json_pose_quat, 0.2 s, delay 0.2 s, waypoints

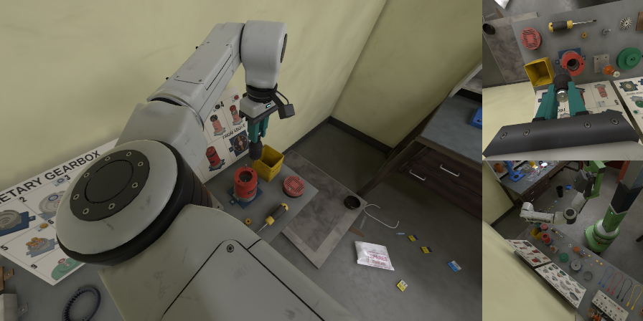R 878 104 302, -1 0 -100, -60 80 0, 23. Base. Head -6 52. Camera 517 187 651, 61 -6 -79, -10 -99 0
{"arm": {"position": [0.878, 0.104, 0.302], "rotation": [0.003, 0.319, -0.948, -0.001], "gripper": 0.023}, "base": [0.000, 0.000, 0.000], "head": [-0.104, 0.908]}

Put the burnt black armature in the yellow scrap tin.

{"arm": {"position": [0.944, 0.019, 0.292], "rotation": [0.003, 0.357, -0.934, 0.000], "gripper": 0.000}, "head": [-0.111, 0.908]}
